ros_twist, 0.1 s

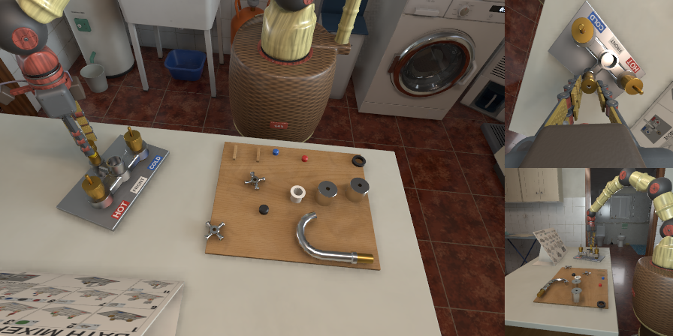R 492 -477 129, -1 1 -100, 88 48 0, 30. Camera 952 -96 686, -60 1 -80, -5 100 5

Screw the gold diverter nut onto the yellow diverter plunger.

twist: {linear: {x: 0.000, y: -0.002, z: -0.011}, angular: {x: 0.00, y: 0.00, z: 0.00}}
gripper: {position: 0.019}
